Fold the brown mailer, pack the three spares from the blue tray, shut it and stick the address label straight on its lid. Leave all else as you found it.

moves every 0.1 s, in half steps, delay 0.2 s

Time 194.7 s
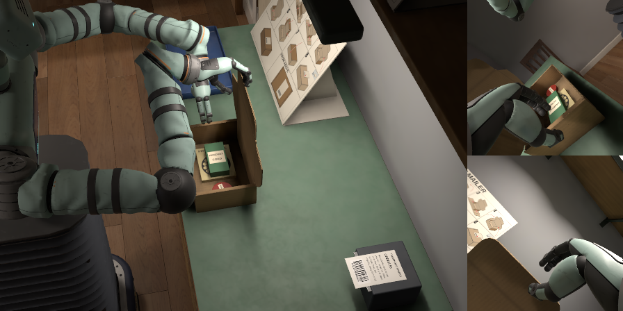C548 R497746519549587508585450516031t512517604i517561605m504561605e465740439 L475798547506598480475521594034t513485605i517439605m503438605e407768614

Lt500499500
Li500499500
hold
hold
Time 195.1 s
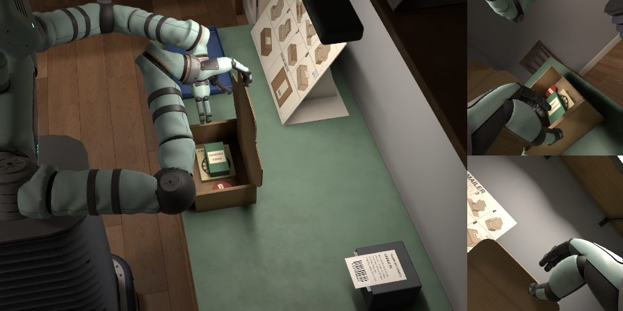C548 R497746519549586509585450516031t512517604i517561605m504561605e465740440 L475797547505598479475521595032t513483605i518439605m503439605e406768614

L498498496
hold
hold
hold
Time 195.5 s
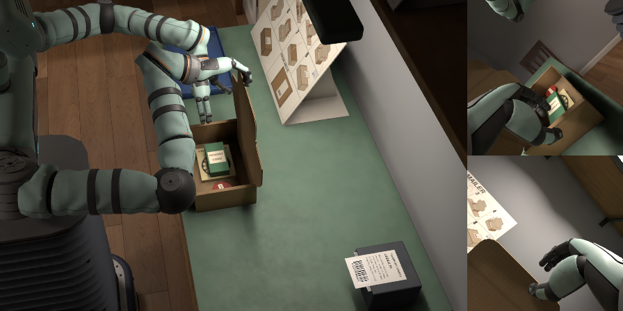C548 R497746519549586509585450516031t512517604i517561605m504561605e465740440 L475798547505598480475521595032t513483605i518439605m503439605e407768614

R516516502 L499518494t500496500i500503500m500503500
R530532503500500498500t501506499i500497499m500498499 L501538490t500494499m500502500
R522530502t500502500i500498500m500498500 L501542488t500498500i500501500m500502500
R508522499t500504500i500496500m500495500 L499534490t500499500i500501500
R500518498t500503501 L499518494t500491498i500506499m500504499
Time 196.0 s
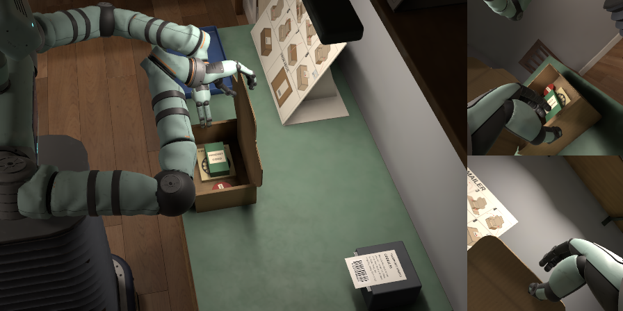C548 R501750520550586509585449516030t513518604i517560605m504561605e465742439 L475802546505598479475521595027t513480604i518441605m503441605e407771613

R496514498i500496500m500495500 Lt500499500i500502500m500502500
R496508498t500504500i500496500m500495500 L498498498t500497500i500504500m500505500
Rt500505500i500496500m500495500 Lt500499501i500503501
Rt500505500i500496500m500495500 L498498498i500504500m500505500
